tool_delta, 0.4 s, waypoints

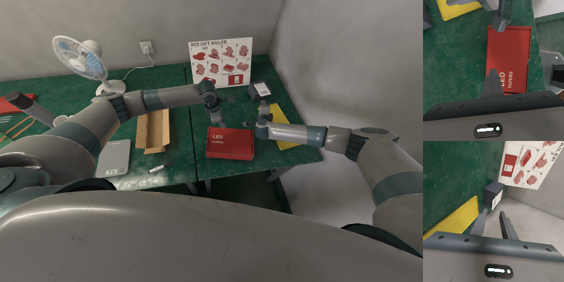R 296 687 596, 24 40 88, -8 -90 43, 36. L 62 679 452, 31 95 4, 11 0 -99, 0. Base. Camera 830, 0 88 47, 100 0 0

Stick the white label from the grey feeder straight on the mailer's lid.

R483503637492498500500 L502499500499499503500 B500500500
